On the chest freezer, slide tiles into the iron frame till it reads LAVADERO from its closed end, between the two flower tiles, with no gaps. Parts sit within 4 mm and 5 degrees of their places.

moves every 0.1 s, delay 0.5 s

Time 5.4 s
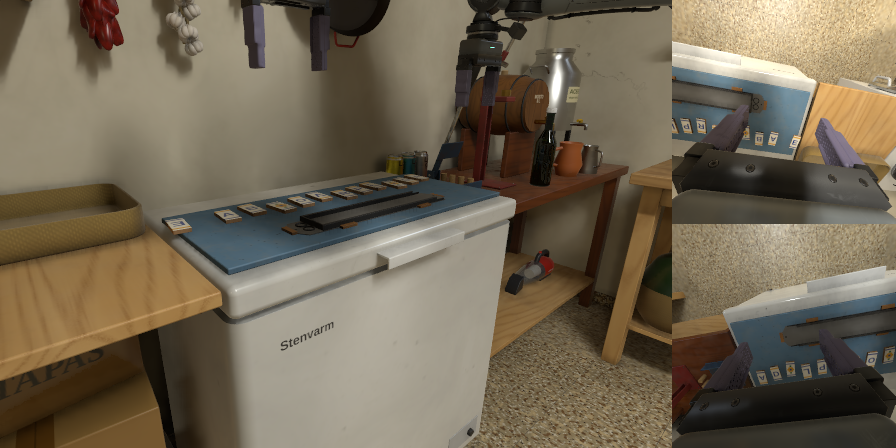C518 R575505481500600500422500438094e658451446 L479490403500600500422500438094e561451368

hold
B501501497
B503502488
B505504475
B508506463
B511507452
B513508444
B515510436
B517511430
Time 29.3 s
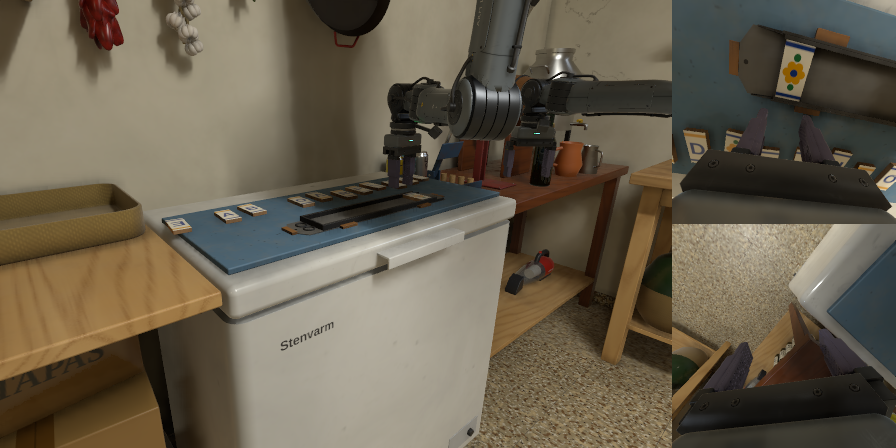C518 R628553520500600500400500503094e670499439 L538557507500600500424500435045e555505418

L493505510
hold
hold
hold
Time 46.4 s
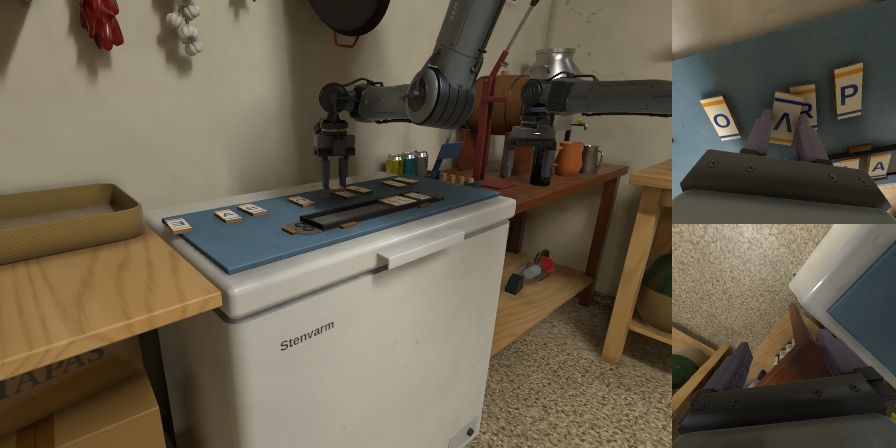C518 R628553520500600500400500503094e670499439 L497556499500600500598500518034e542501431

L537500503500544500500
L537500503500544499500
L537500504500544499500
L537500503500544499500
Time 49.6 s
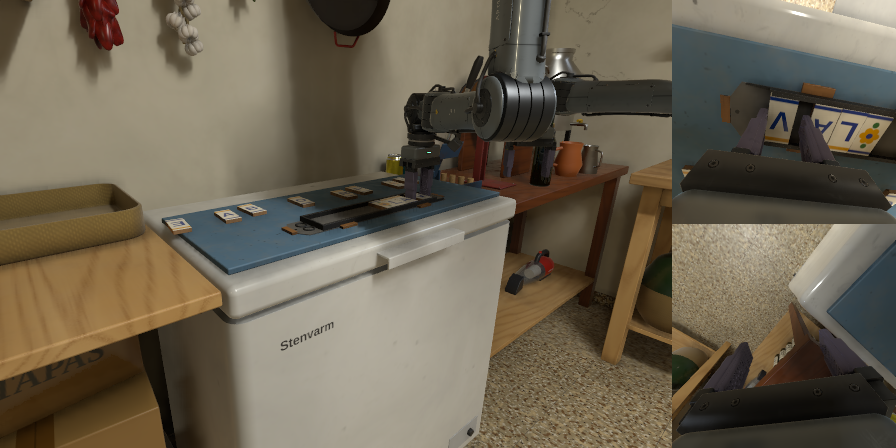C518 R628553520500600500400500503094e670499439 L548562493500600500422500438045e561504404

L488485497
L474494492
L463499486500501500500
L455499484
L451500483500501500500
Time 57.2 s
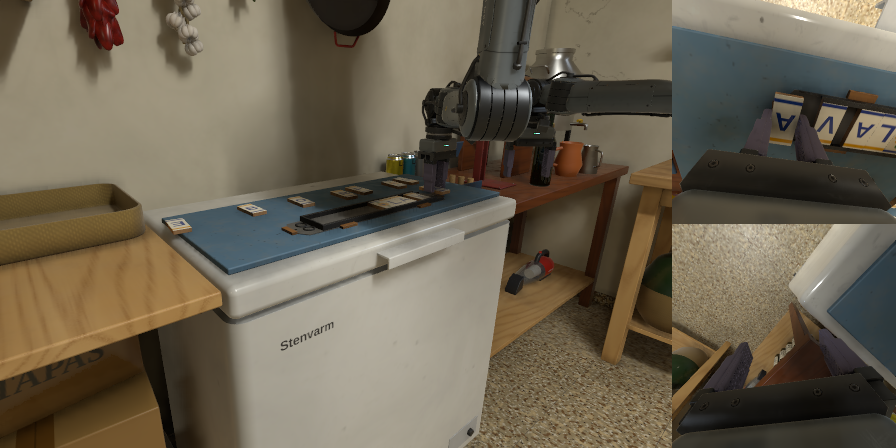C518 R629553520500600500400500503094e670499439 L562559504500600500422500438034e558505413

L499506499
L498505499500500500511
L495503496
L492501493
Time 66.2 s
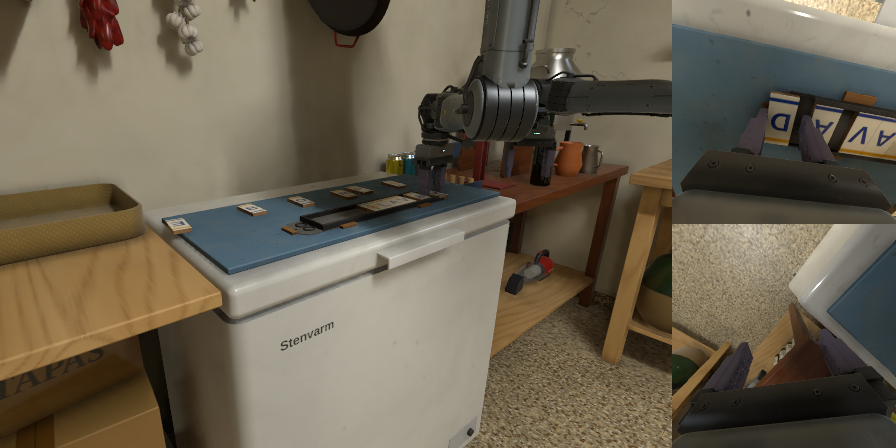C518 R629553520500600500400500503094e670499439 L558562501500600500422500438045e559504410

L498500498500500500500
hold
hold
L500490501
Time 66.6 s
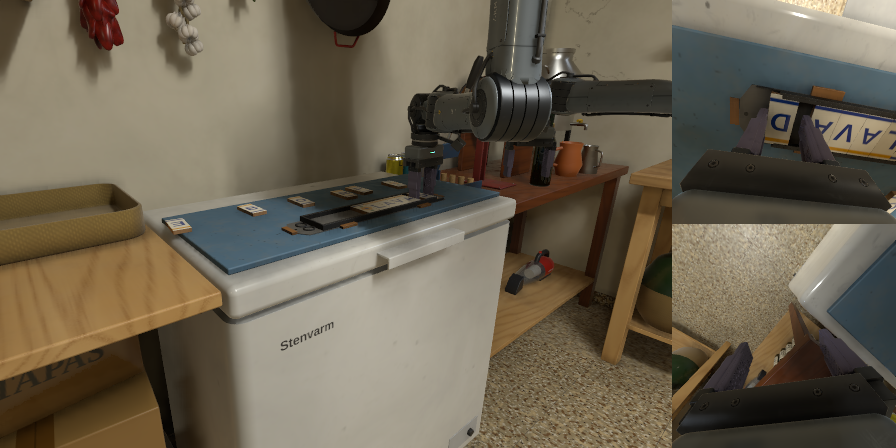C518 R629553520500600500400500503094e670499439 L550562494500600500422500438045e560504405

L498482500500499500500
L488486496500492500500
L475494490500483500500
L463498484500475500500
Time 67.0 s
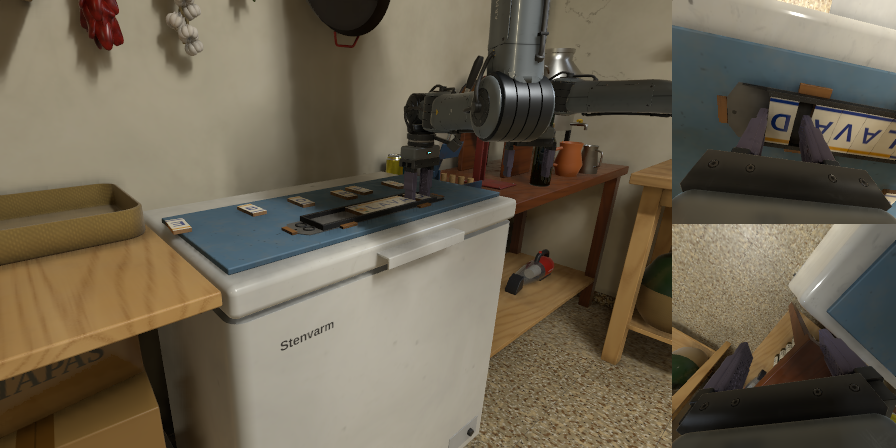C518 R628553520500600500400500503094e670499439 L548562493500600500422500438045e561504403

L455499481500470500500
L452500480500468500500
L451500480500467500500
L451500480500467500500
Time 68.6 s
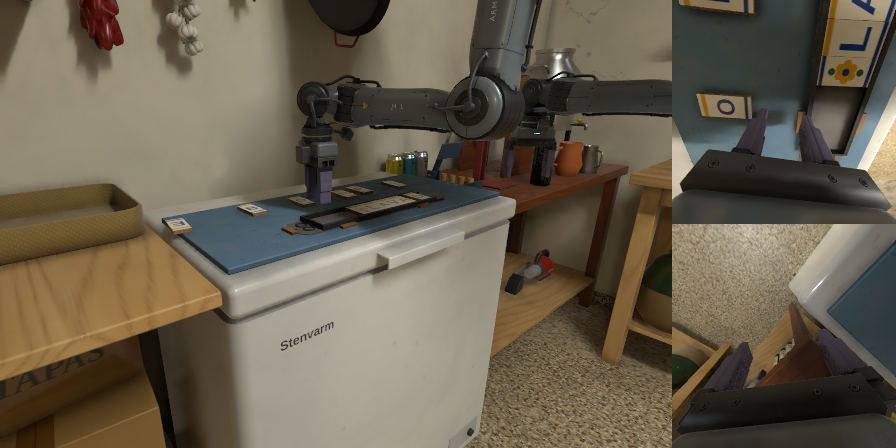C518 R629553520500600500400500503094e670499439 L483557466501600500556500417045e553504414

L451500480500468500500
L451500480500468501500
L451499480499468501500
L451499480499468500500
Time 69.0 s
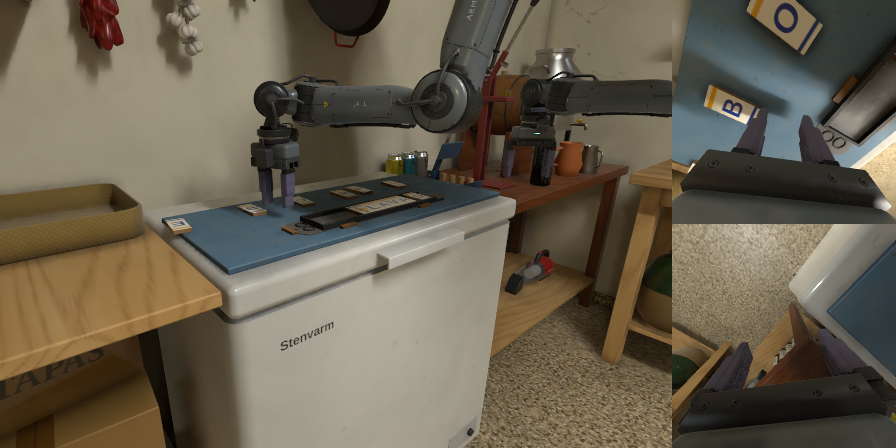C518 R628553520500600500400500503094e670499439 L462557458501600500589499454045e540502422

L452500481499469501500
L461503484499475501500
L473506489500482501500
L486504494500491501500
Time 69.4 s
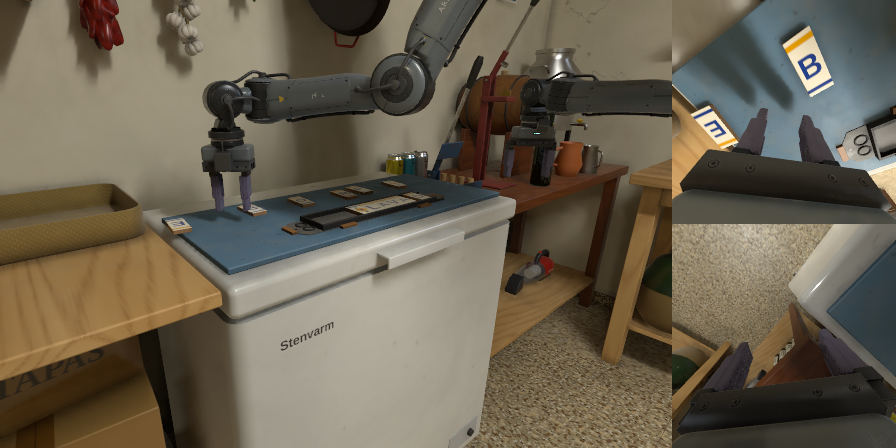C518 R628553520500600500400500503094e670499439 L440557449501600501600499503045e522494431

hold
L500501500
L500501500500500500500
hold
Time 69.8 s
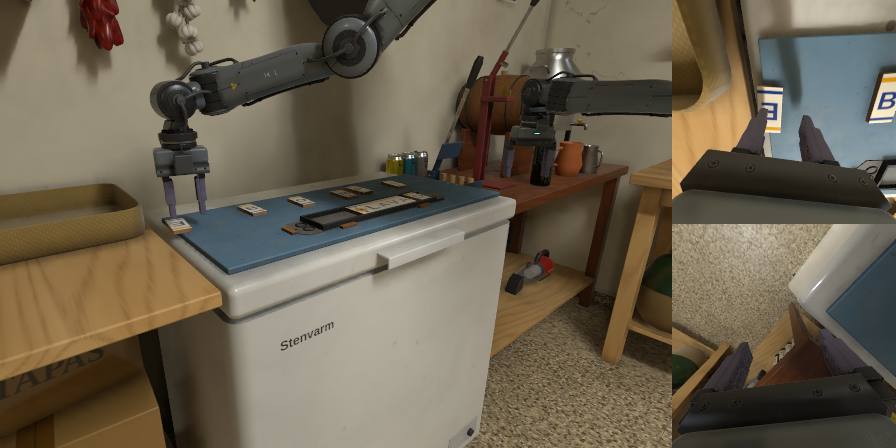C518 R628553520500600500400500503094e670499439 L420557441501600500588499547045e501477437

hold
L501505500
L501510500
L501510500
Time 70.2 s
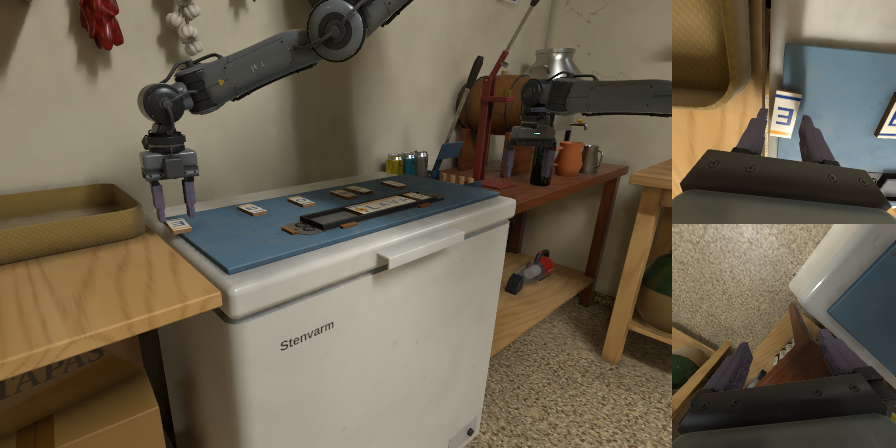C518 R629553520500600500400500503094e670499439 L416558440500600500584500554045e497472436

L500507500500500501485
hold
hold
hold
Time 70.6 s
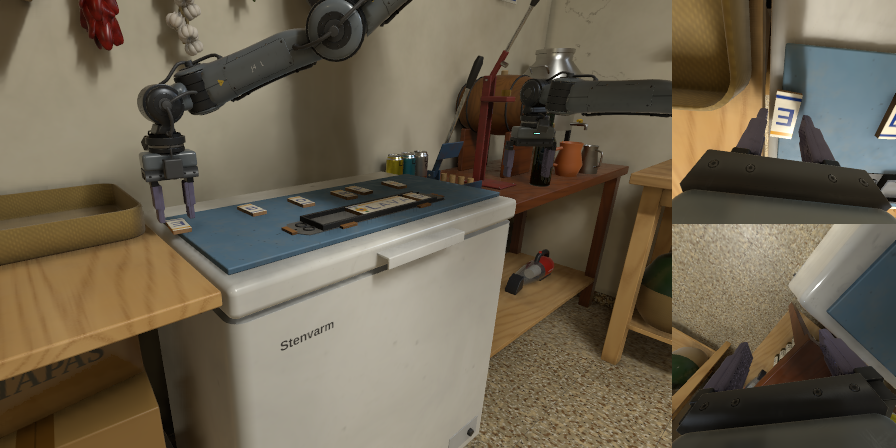C518 R628553520500600500400500503094e670499439 L416559440501600500584499554045e496472436

hold
hold
L500499500
L500491500500500500496
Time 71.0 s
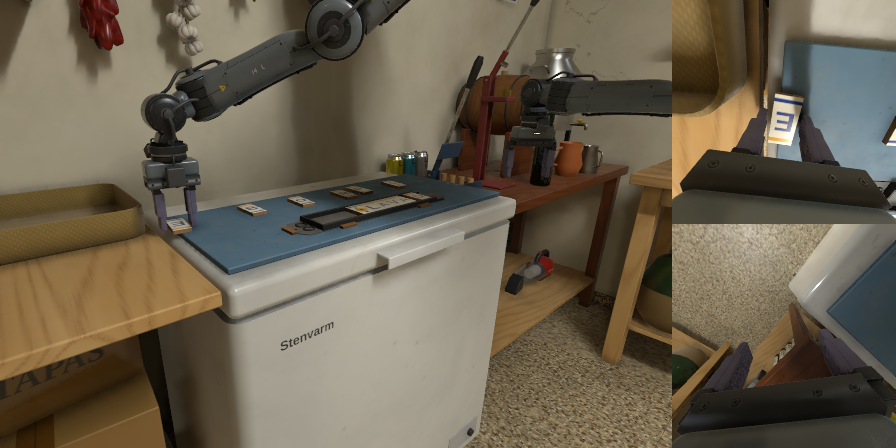C518 R628553520500600500400500503094e670499439 L417562440500600500584500554045e496472435

L501483501500501500500
L511485505500507499500
L524492510499514499500e530530502
L537499516499521500500
L545501520500526500500
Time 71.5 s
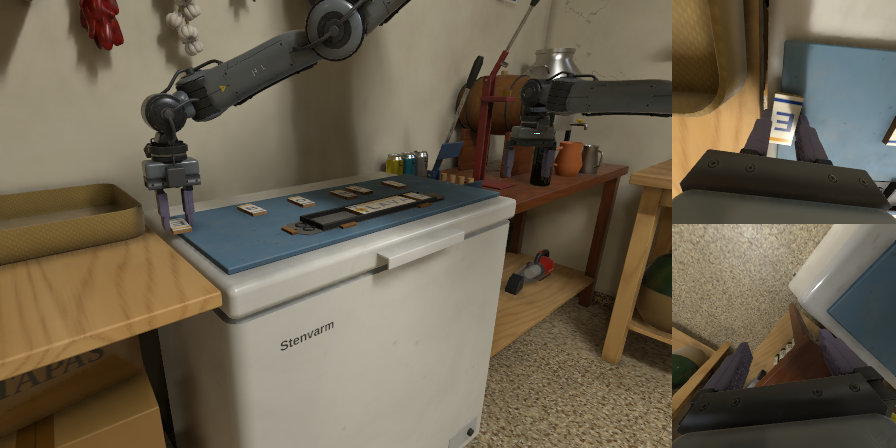C518 R628553520500600500400500503094e670499439 L417562440500600500584500554034e496472436

L547501521500528499500
L547501521500529499500
L548501521500529499500
L548501520500528499500
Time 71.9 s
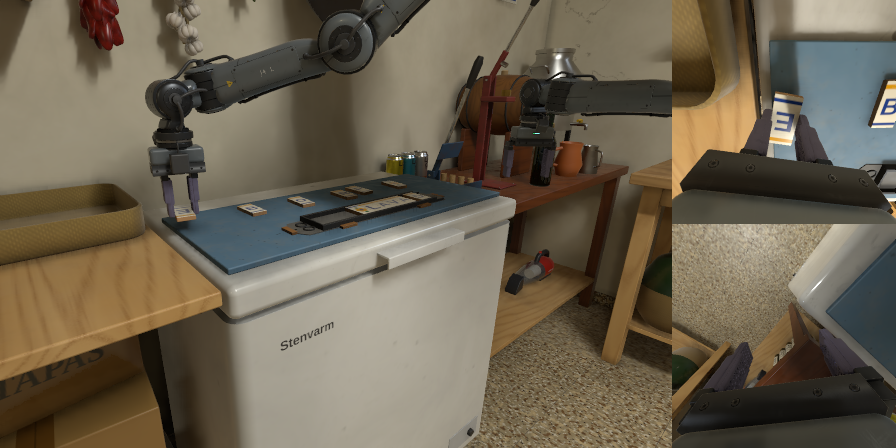C518 R628553520500600500400500503094e670499439 L421556442500600500590500544034e504480437

L547501520500528499500
L547501521500528499500
L547501521500528499500
L546500520501528500500
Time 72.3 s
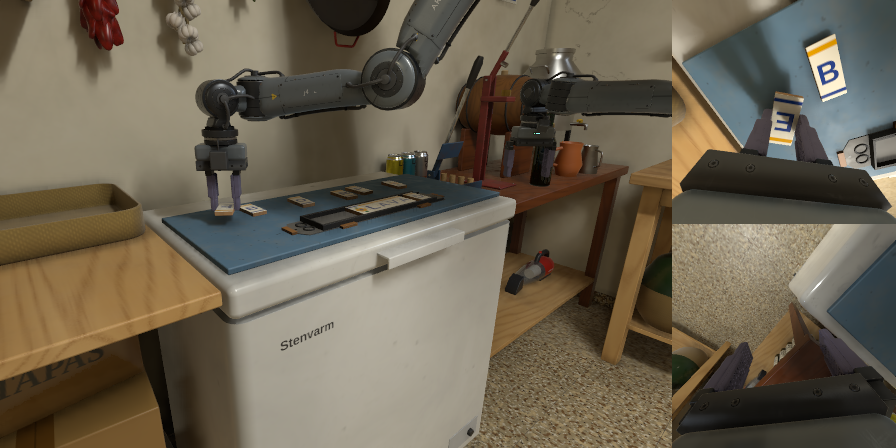C518 R628553520500600500400500503094e670499439 L441556451499600500600501504034e523495431

L546500520501528500500
L546501521500528499500
L546501521500528499500
L545500520500527500500
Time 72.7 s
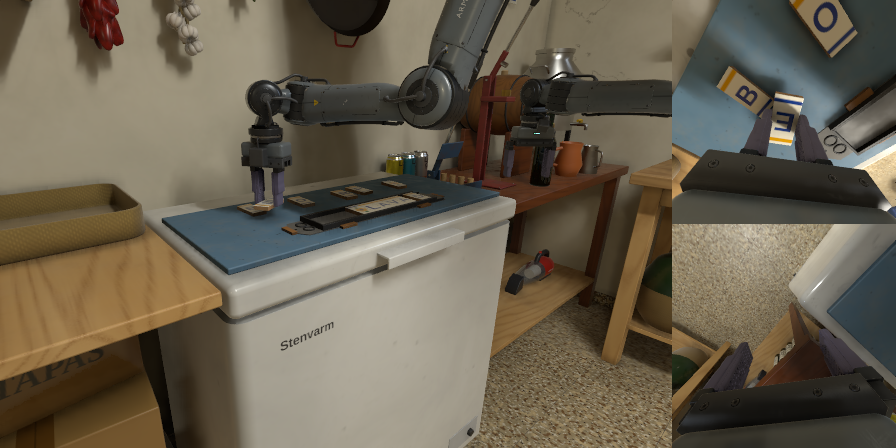C518 R628553520500600500400500503094e670499439 L462556460500600499593500462034e538502422

L545500520500527500500
L546500521500528499500
L546500521500528499500
L546500521500527500500
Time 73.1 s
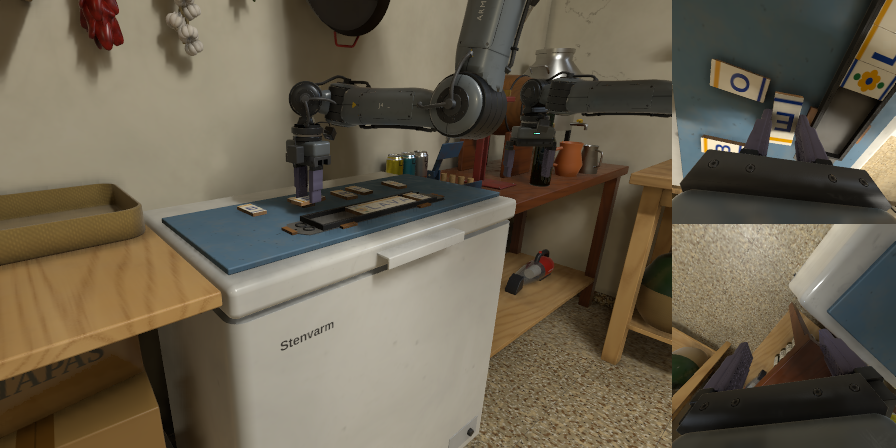C518 R629553520500600500400500503094e670499439 L483556469500600500568500427034e549504414

L545500520500527500500
L545499521500528499500
L545499521500528499500
L545500521501527499500
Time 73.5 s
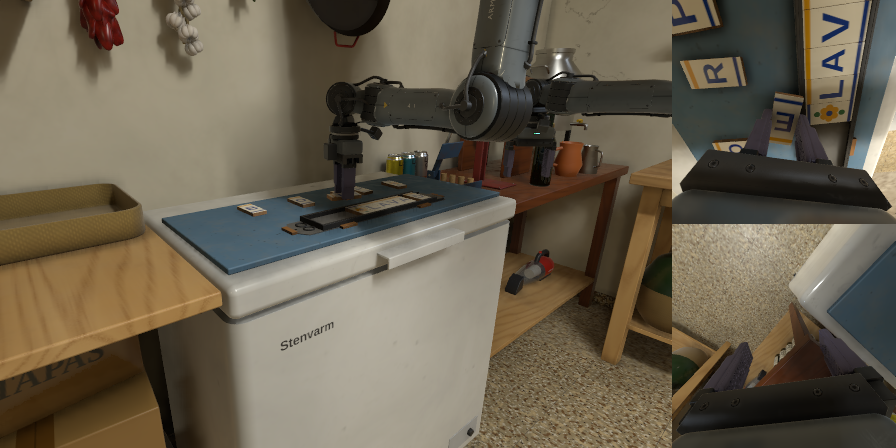C518 R628553520500600500400500503094e670499439 L504556478500600500531500405034e555504408

L546500521501527500500
L546500521500528500500
L545500521500528499500
L544501521500526499500
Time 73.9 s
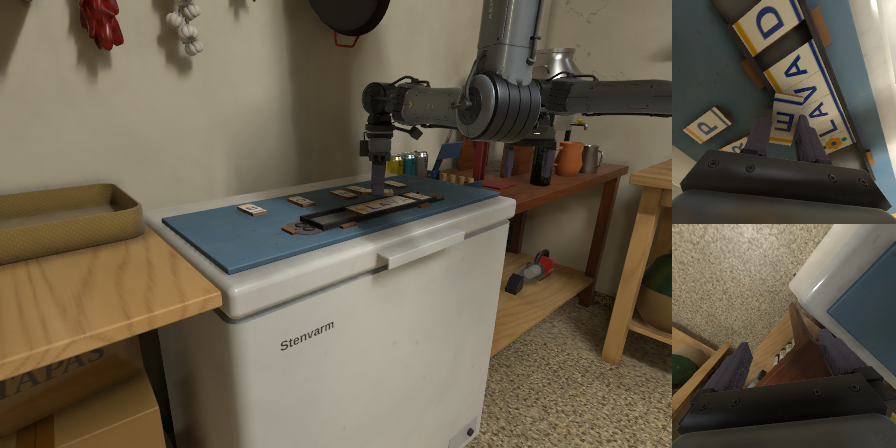C518 R628553520500600500400500503094e670499439 L524556487500600499488499401034e556504405

L536506516500521500500
L525510511500515500500
L513507506500508499500
hold
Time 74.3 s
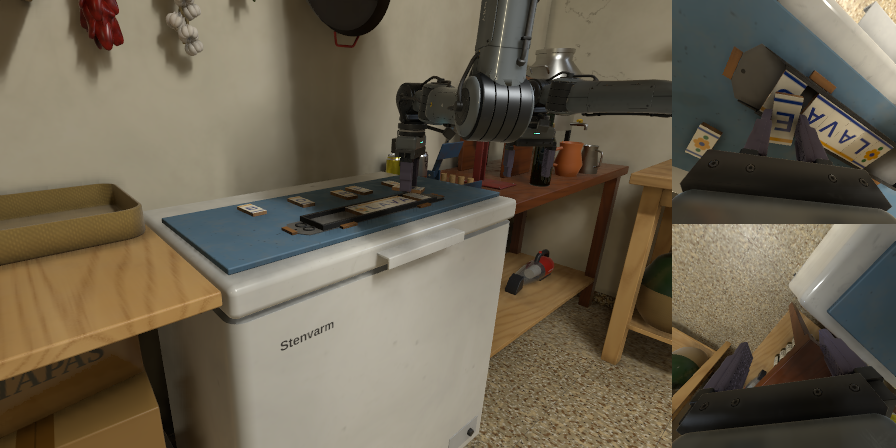C518 R629553520500600500400500503094e670499439 L545557496499600500448499415034e555504408

hold
hold
L500502500
L500505500
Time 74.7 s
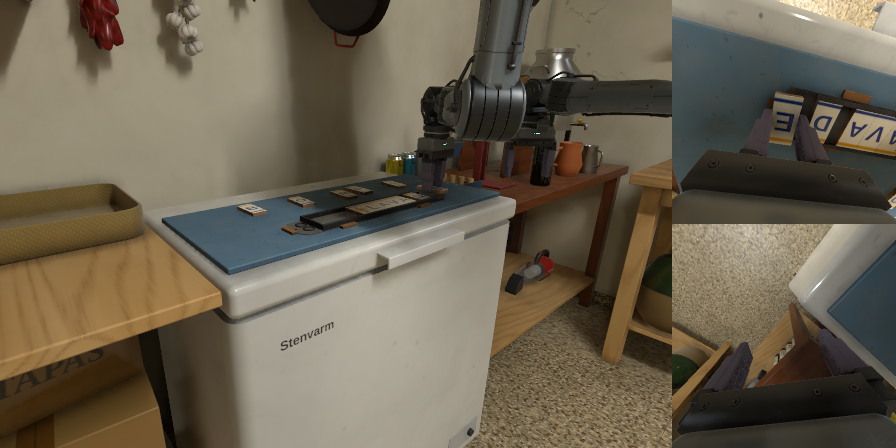C518 R628553520500600500400500503094e670499439 L561559503499600499423499436034e557505414

L499506500
L498505499501500500511
L495503496
L492501492
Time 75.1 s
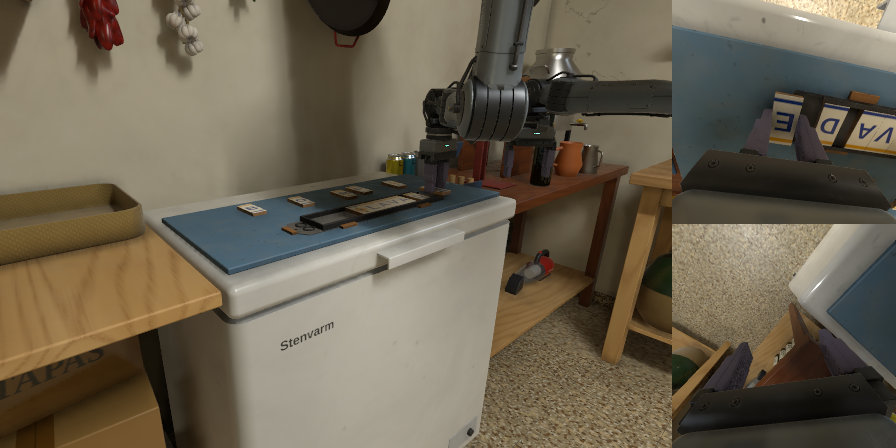C518 R628553520500600500400500503094e670499439 L562559504500600500422500438034e558505414

L487501489
L483501487
L481500485
L481500485
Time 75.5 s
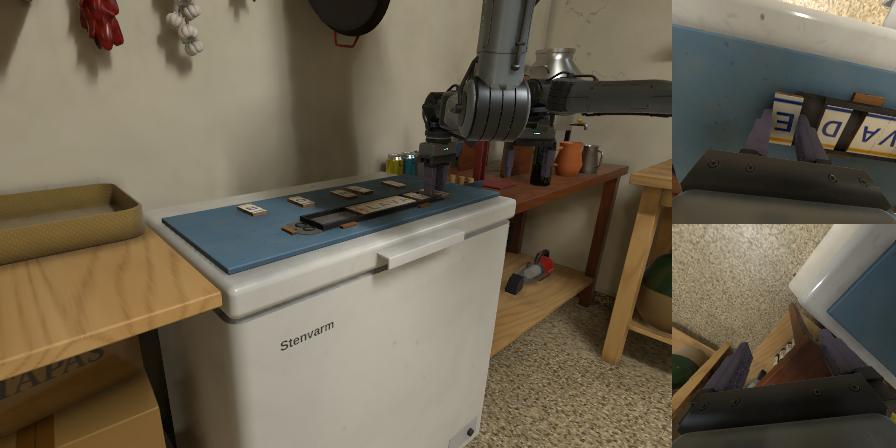C518 R628553520500600500400500503094e670499439 L561562504500600500422500438034e558505414

L483500486
L486500488
L491500493
L497500498
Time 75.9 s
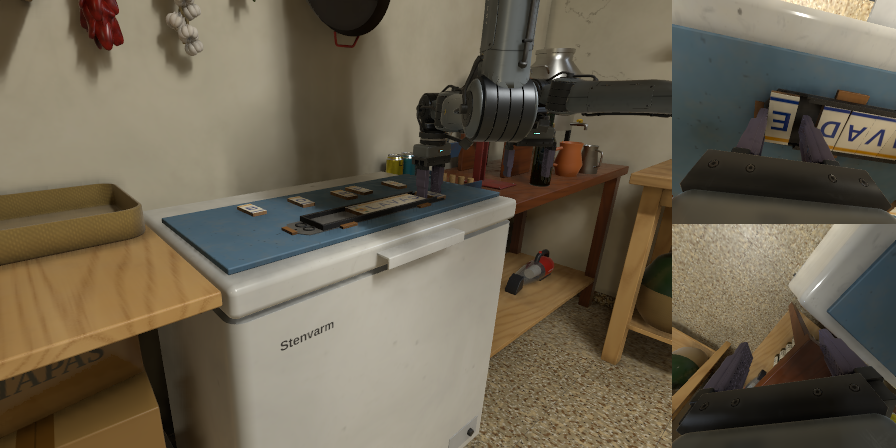C518 R628553520500600500400500503094e670499439 L556562499500600500422500438045e559504409

hold
hold
L500491500
L499483501
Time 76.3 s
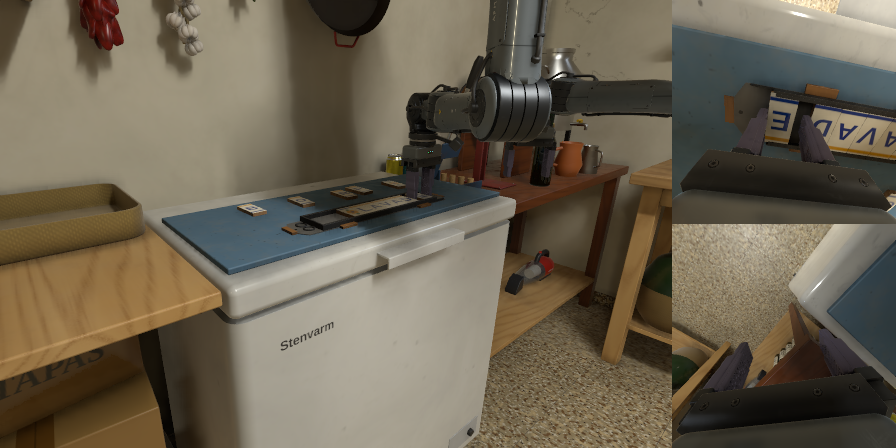C518 R628553520500600500400500503094e670499439 L549562493500600501422501438045e560504404

L487486504
L474493506499501500500
L462498509499502500500
L453499511500502500500
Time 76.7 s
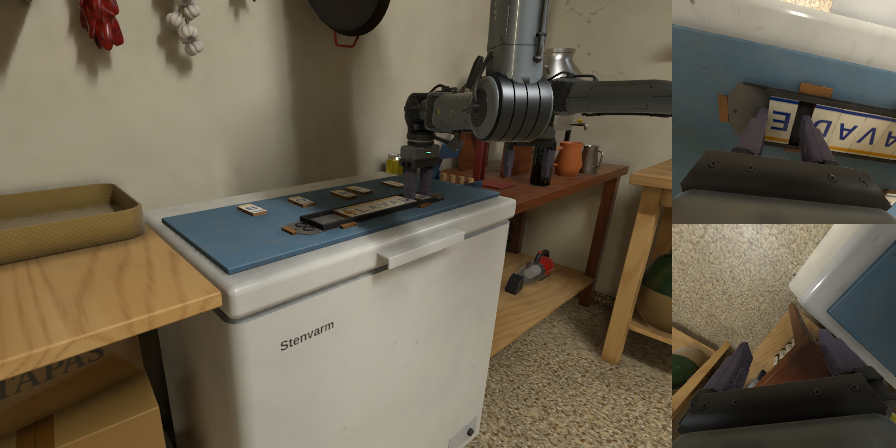C518 R628553520500600500400500503094e670499439 L548562493500600500422500438045e560504403

L449500511
L449500511500501500500
L449500511500502501500
L451500511500502501500
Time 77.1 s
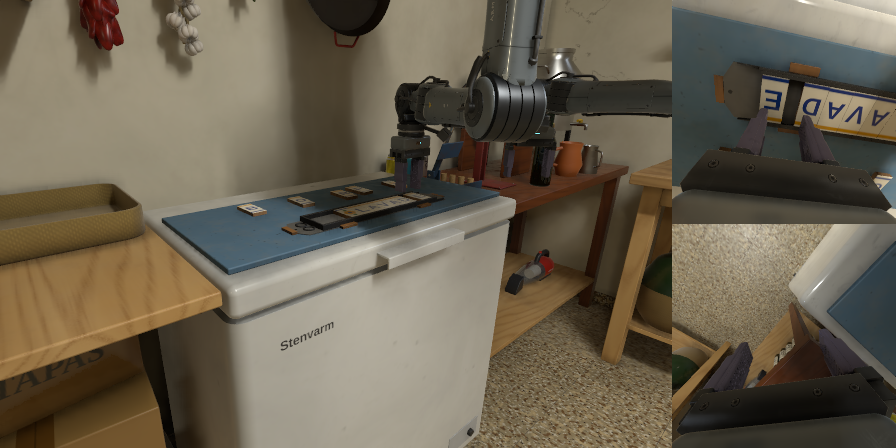C518 R628553520500600500400500503094e670499439 L540556495500600500421500439045e559504406

L460503508
L472505506
L486505503
hold
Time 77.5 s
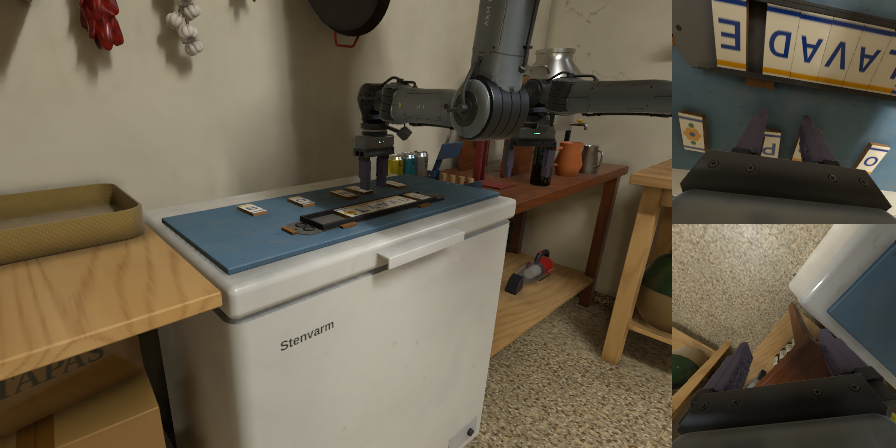C518 R628553520500600500400500503094e670499439 L518557500501600500420500440045e558505417

hold
hold
L500505500501501500500
L500509500
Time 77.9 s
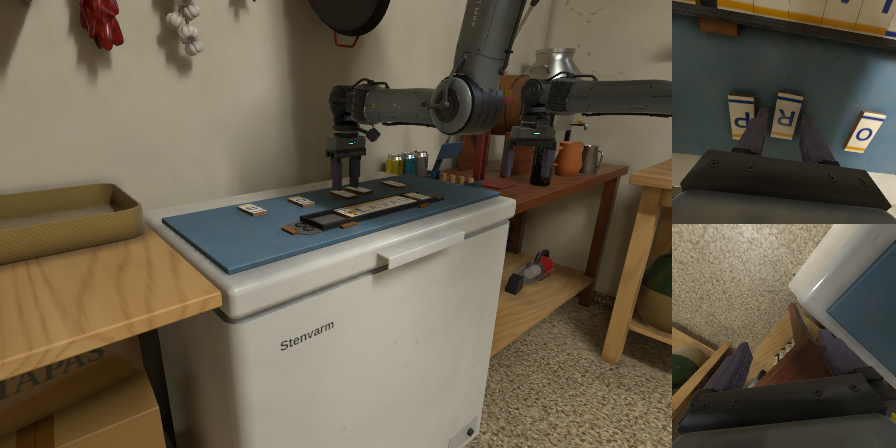C518 R628553520500600500400500503094e670499439 L502558503500600500419500441045e552504427

L500510499
L500508500
hold
hold
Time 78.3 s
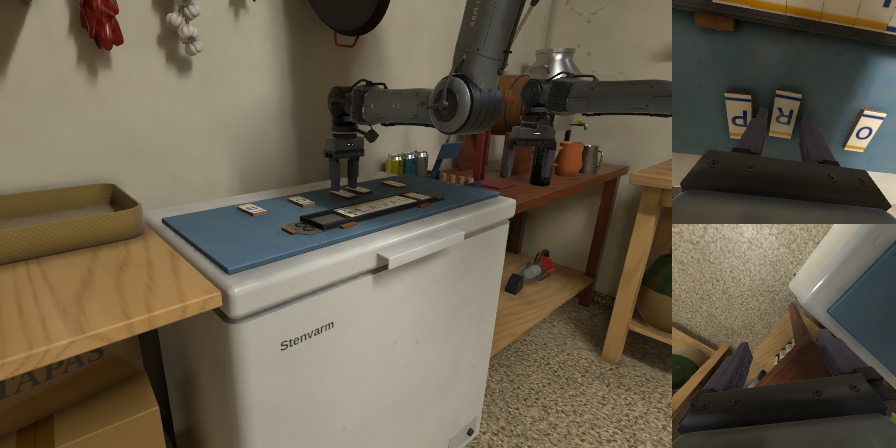C518 R628553520500600500400500503094e670499439 L502559503500600500419500442045e551503428

L500500500500500500485
hold
hold
hold
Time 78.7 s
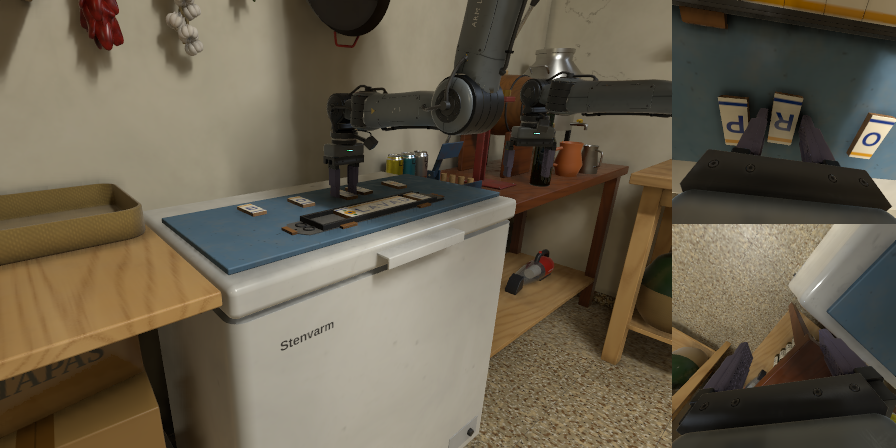C518 R628553520500600500400500503094e670499439 L502562503500600500418500442045e552503428

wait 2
L500499500
L500490500500500500496
L502482500
L513485500
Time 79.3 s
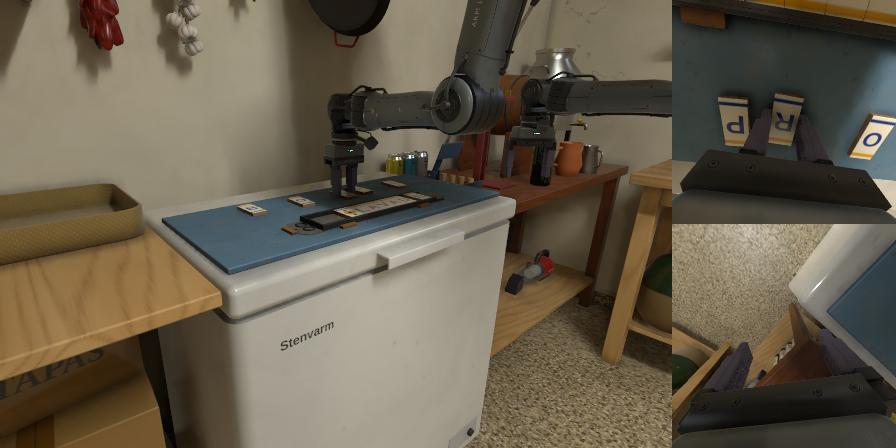C518 R628553520500600500400500503094e670499439 L502562503500600500418500442034e552503428

L527493500499499500500
L541498501
L550499501500499500500
L553500500
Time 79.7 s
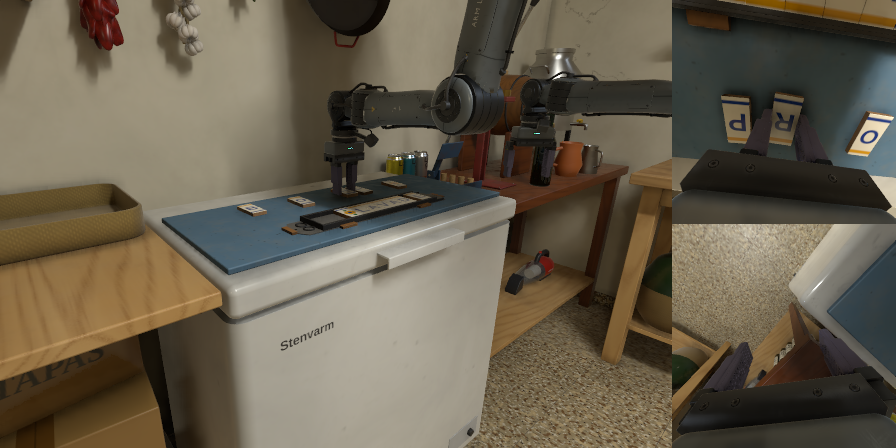C518 R629553520500600500400500503094e670499439 L502559503500600501418500442034e552503428

L553501500500499500500
L552500501500498499500
L552499501500498499500
L552500501
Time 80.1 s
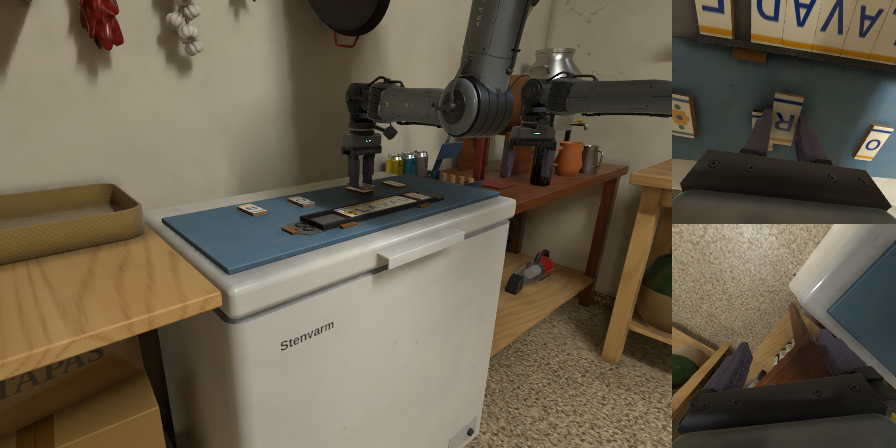C518 R628553520500600500400500503094e670499439 L516556503500600500419500441034e554504423

L550501501500499500500
L541506501
L529510501
L515507500
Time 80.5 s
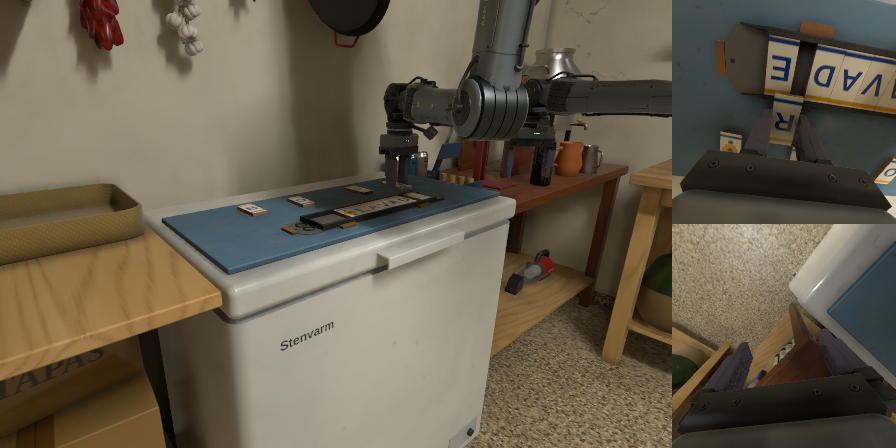C518 R628553520500600500400500503094e670499439 L539556503500600500421500439034e557505416

hold
hold
hold
L500503500
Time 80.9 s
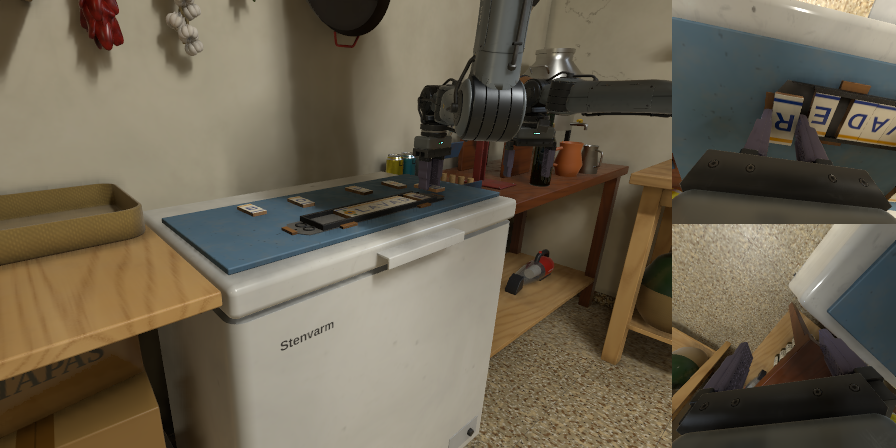C518 R629553520500600500400500503094e670499439 L559558504499600500421499438034e556505414

L500505500500499500500
L500506500
L499505499500500500511
L495503496
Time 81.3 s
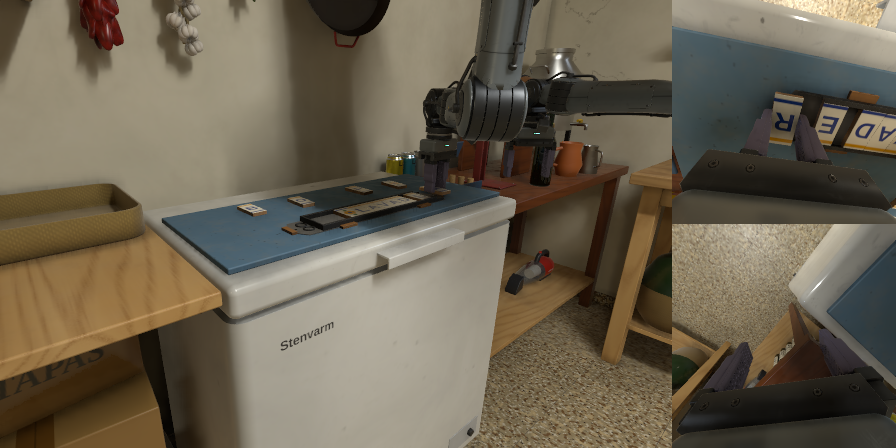C518 R628553520500600500400500503094e670499439 L562559504500600500421500438034e557505414

L491501493
L487501490
L484500488
L481500485
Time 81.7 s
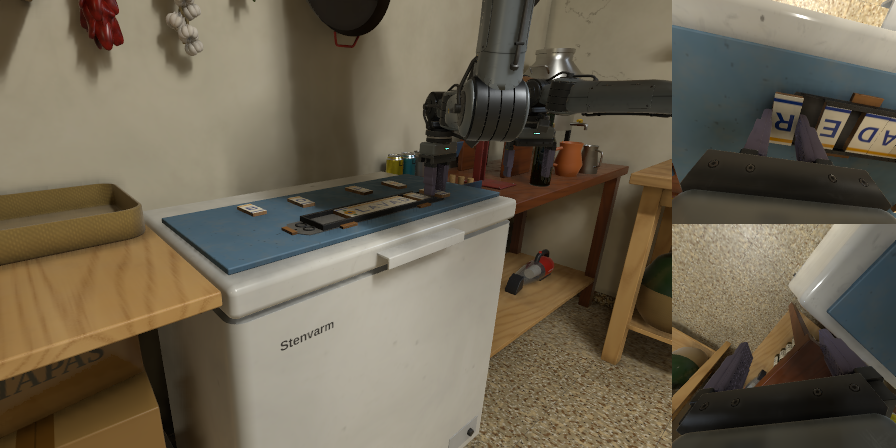C518 R628553520500600500400500503094e670499439 L562562503500600500422500438034e558505414

L481500484
L483500485
L486500488
L492500493
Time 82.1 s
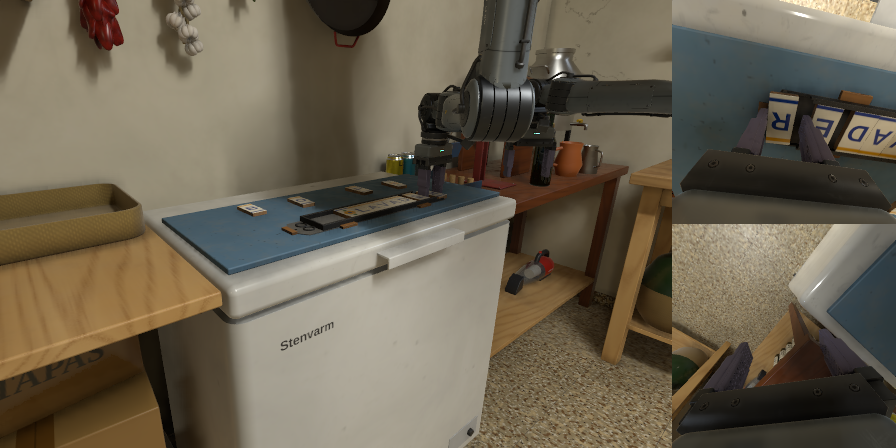C518 R628553520500600500400500503094e670499439 L557562500500600500422500438045e558505411

L497500498
hold
hold
L500491500
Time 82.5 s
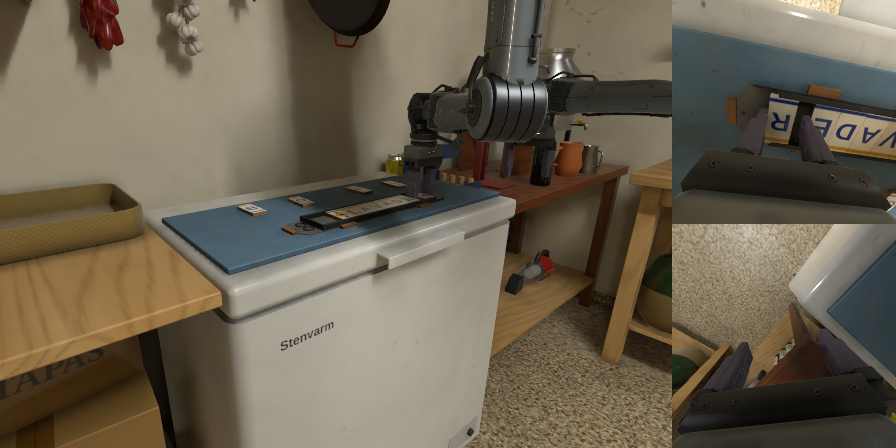C518 R628553520500600500400500503094e670499439 L549562494500600500422500438045e559504405

L499483500
L488486500
L476493498
L465498496
L457500495500501500500
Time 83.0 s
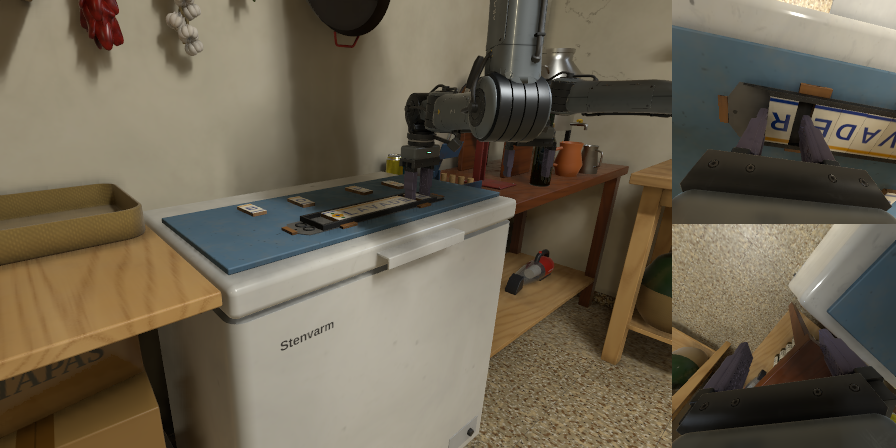C518 R628553520500600500400500503094e670499439 L548562493500600500422500438045e560504403

L454500496
L454500496
L454500495
L453500495500501500500
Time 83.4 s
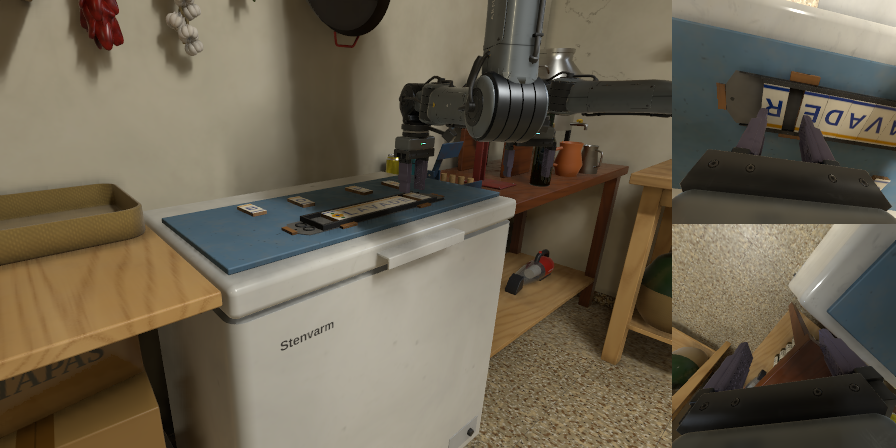C518 R628553520500600500400500503094e670499439 L543557492500600500422500438045e559504404

L453499495
L454499496
L454500495
L453500495500501501500
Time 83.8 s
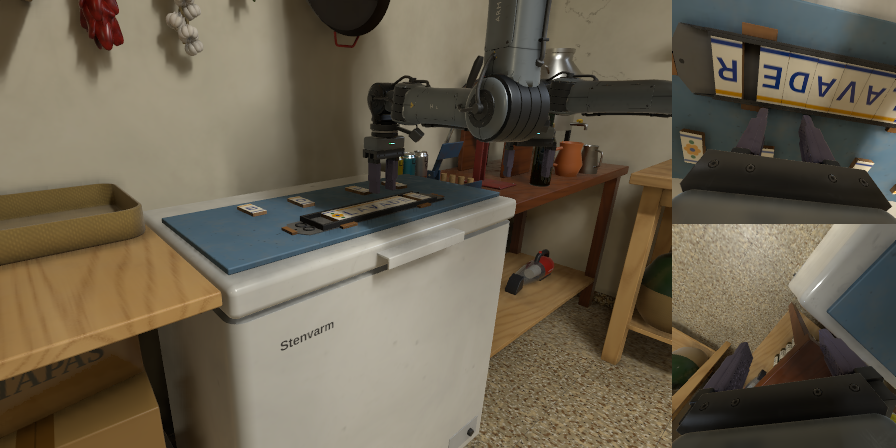C518 R628553520500600500400500503094e670499439 L523557490500600500421500439045e561504409

L453499495
L455500495
L464503496
L475506497
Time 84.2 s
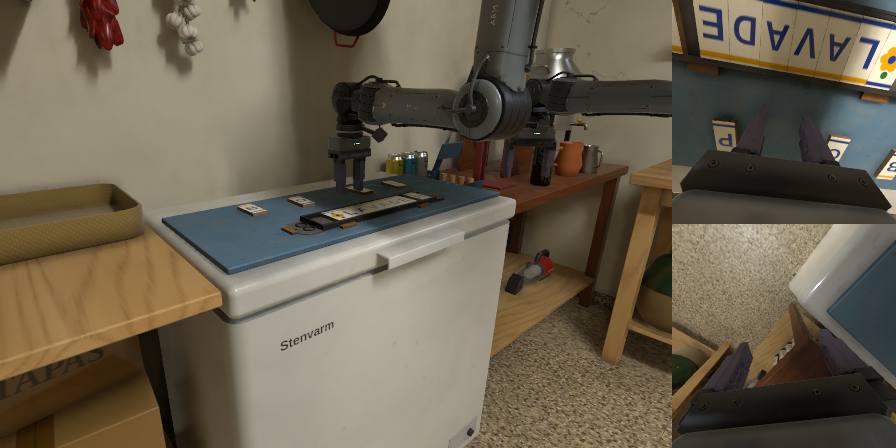C518 R628553520500600500400500503094e670499439 L502556488501600500420501439045e558505417

L488505499
L497502500
hold
hold
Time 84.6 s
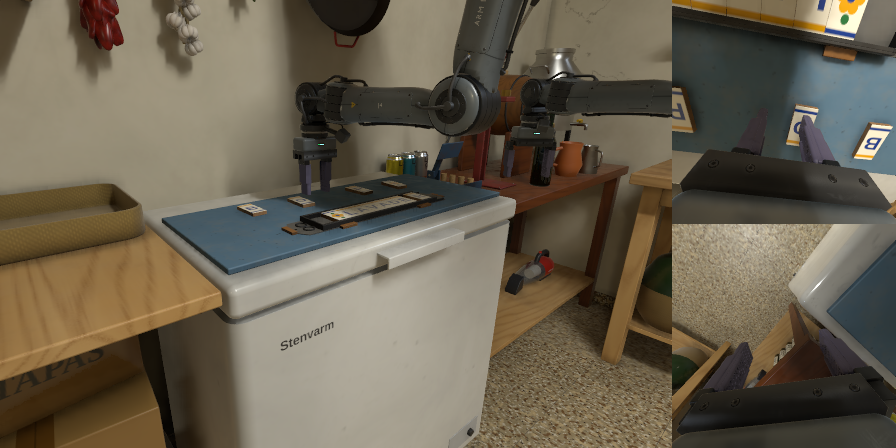C518 R628553520500600500400500503094e670499439 L482557486500600500420500440045e549503426

L500504500500501500500
L500509500
L500510500
L500508500
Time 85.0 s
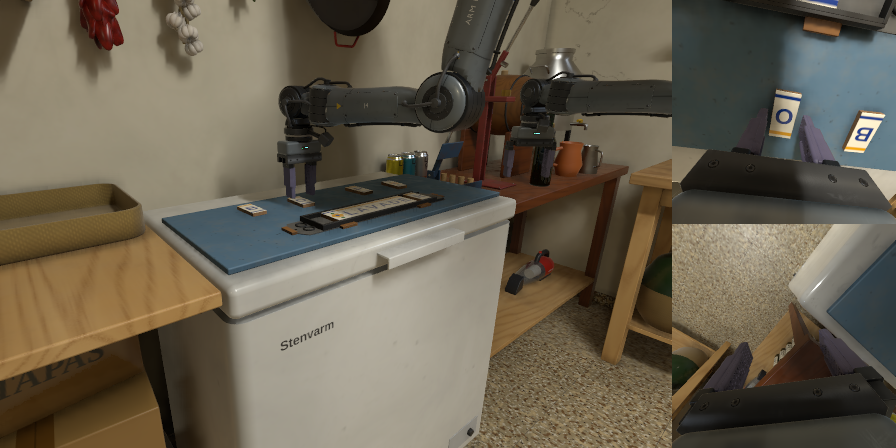C518 R628553520500600500400500503094e670499439 L475558486500600500420500440045e545502428

hold
L500501500
L500500500500500500485
hold
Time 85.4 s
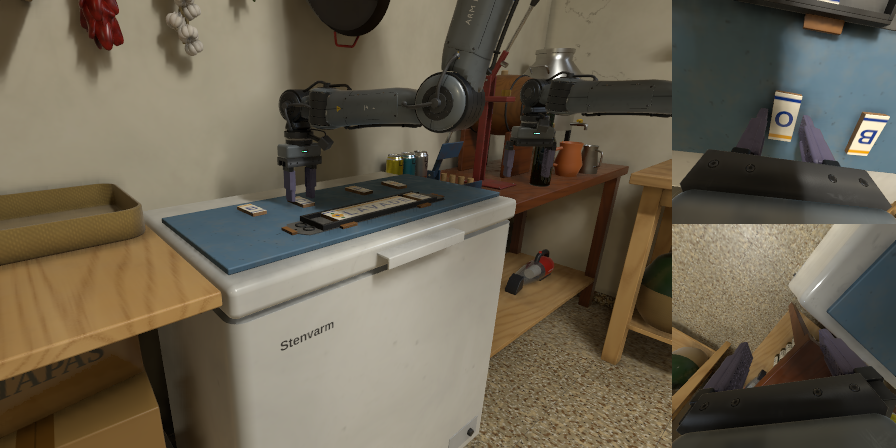C518 R628553520500600500400500503094e670499439 L475561486500600500419500441045e545502428

hold
hold
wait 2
L499498500
L499490500500500500495
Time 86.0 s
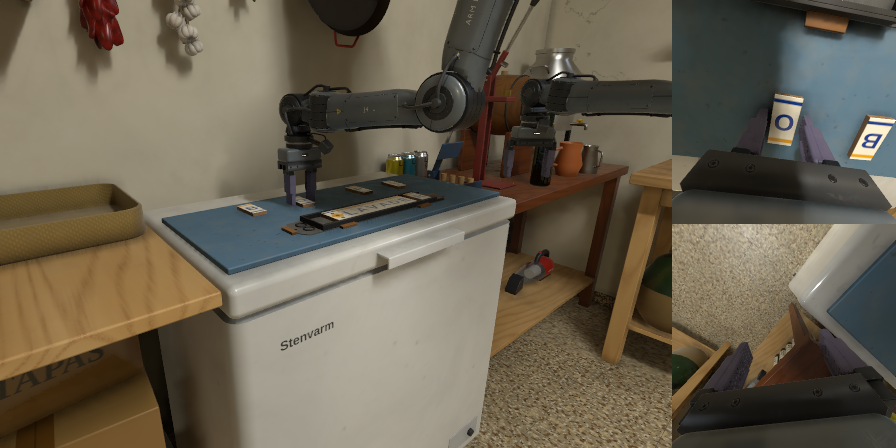C518 R628553520500600500400500503094e670499439 L475562486500600500419500441045e545502429

L502483501
L513486503
L525492506
L538498508500499500500
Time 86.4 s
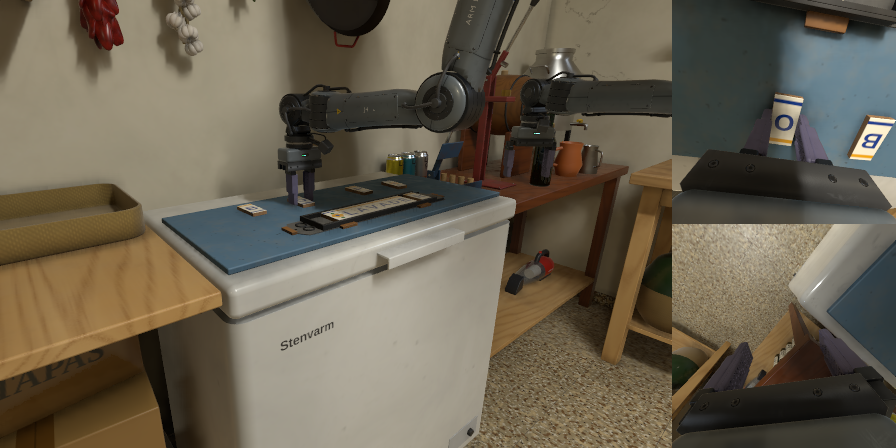C518 R628553520500600500400500503094e670499439 L475562486500600500419500441034e545502429

L545500509
L548500510
L548500510
L548500510500499499500
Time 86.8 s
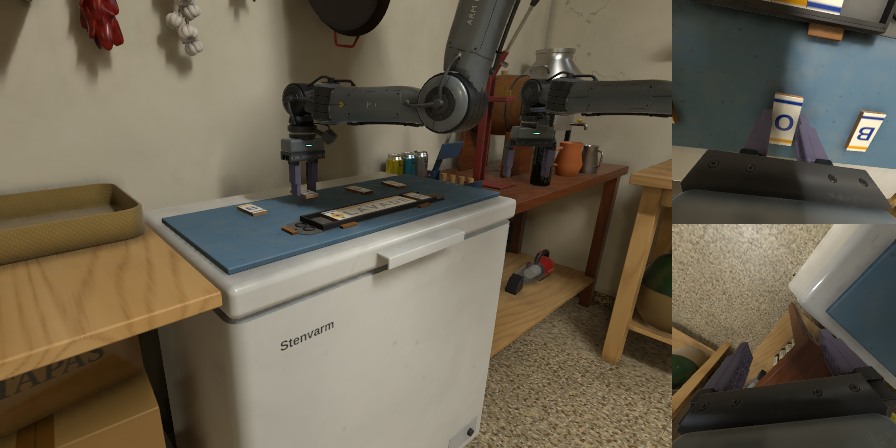C518 R628553520500600500400500503094e670499439 L478557487500600500419500441034e546503427

L548500510
L548500511
L548500511500500500500
L548500510500499500500
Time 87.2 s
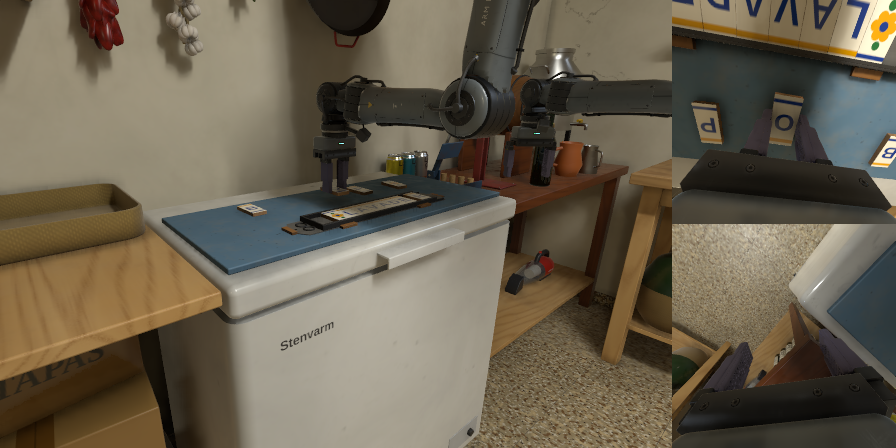C518 R629553520500600500400500503094e670499439 L498556491499600500420500440034e554504421

L547500510
L547500511
L547500511
L548500510
